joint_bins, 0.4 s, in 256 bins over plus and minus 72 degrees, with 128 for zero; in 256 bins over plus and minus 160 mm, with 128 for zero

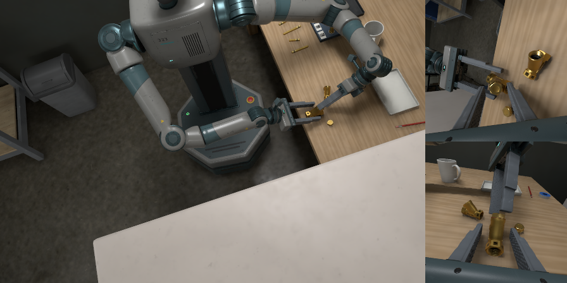R joints 59 -13 -101 84 45 -19 17, 364 455 29, -9 91 -41, 100 9 -1, 60. L joints -21 57 33 103 107 -100 -150, 361 495 65, 6 -70 -71, -43 62 -65, 48. Torso joints 710. Camera 1033 223 1446, -40 -13 -91, 14 97 -20

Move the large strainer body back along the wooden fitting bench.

129 132 130 134 127 125 129 120 119 138 134 140 123 134 163 102 127
